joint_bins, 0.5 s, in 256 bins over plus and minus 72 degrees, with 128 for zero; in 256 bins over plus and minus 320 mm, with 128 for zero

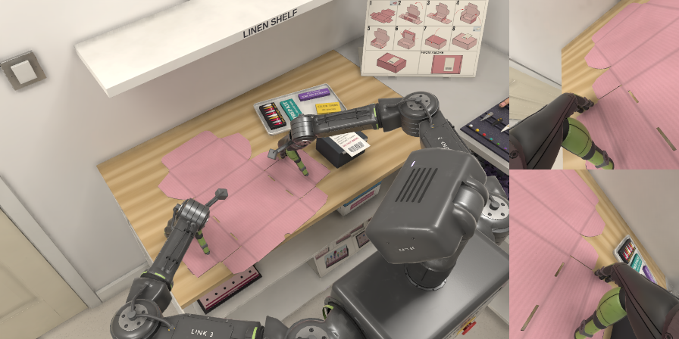R joints 92 29 -108 81 66 -67 59, 585 -176 806, -21 -17 -96, 98 -5 -20, 96, tips 15 -12 123, 21 107 124, 4 106 125, -13 107 122, -28 104 102. L joints 82 47 -93 98 57 -70 68, 538 222 804, -17 -3 -99, -97 -18 17, 96, tips 15 12 123, 21 -106 124, 4 -107 125, -13 -107 122, -28 -104 102. Torso joints 340. Base. Camera -104 391 1846, 55 -33 -77, -57 -82 -6

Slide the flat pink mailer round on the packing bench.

130 147 126 176 115 125 162 255 128 128 128 128 128 128 128 128 128 128 128 128 128 128 128 127 150 127 149 129 136 112 255 128 128 128 128 128 128 128 128 128 128 128 128 128 128 128 127 128 128 128
